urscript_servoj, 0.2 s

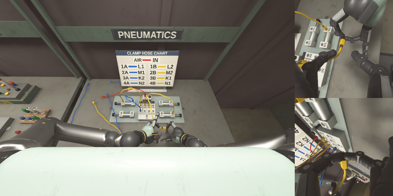R joints 40 62 -124 128 41 -30 -103, 318 -136 120, 58 47 -67, -80 18 -57, 0, tips 0 -10 129, 23 91 138, 0 7 131, -23 92 138. L joints 37 40 -104 135 10 -56 101, 279 -69 197, 35 -63 -69, -93 -13 -35, 30, tips 0 25 145, 23 -102 129, 0 -23 146, -23 -50 150. Torso joints 924. Base. Head 0 57. Camera 123 -1 817, 54 0 -84, 0 -100 0
servoj([0.6894, 1.0904, -2.1565, 2.2333, 0.7192, -0.5191, -1.7975]) # right
rq_move(255) # right
set_thumb([0.000, -0.010, 0.129]) # right
set_index([0.023, 0.091, 0.138]) # right
set_middle([0.000, 0.007, 0.131]) # right
set_ring([-0.023, 0.092, 0.138]) # right
servoj([0.6526, 0.6898, -1.8091, 2.3540, 0.1683, -0.9718, 1.7613]) # left
rq_move(195) # left
set_thumb([0.000, 0.025, 0.145]) # left
set_index([0.023, -0.102, 0.129]) # left
set_middle([0.000, -0.023, 0.146]) # left
set_ring([-0.023, -0.050, 0.150]) # left
set_torso([0.924])
set_base([0.000, 0.000, 0.0000])
set_head([-0.0003, 0.9988])

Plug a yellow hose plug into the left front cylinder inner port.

servoj([0.6173, 0.9824, -2.1514, 2.1883, 0.9070, -0.4479, -2.0500]) # right
rq_move(254) # right
set_thumb([0.000, 0.001, 0.122]) # right
set_index([0.023, 0.089, 0.138]) # right
set_middle([0.000, -0.009, 0.120]) # right
set_ring([-0.023, 0.095, 0.136]) # right
servoj([0.6666, 0.6471, -1.7906, 2.3131, 0.1117, -0.9730, 1.8220]) # left
rq_move(194) # left
set_index([0.023, -0.102, 0.128]) # left
set_middle([0.000, -0.023, 0.147]) # left
set_ring([-0.023, -0.043, 0.148]) # left
set_base([0.000, 0.000, 0.0001])
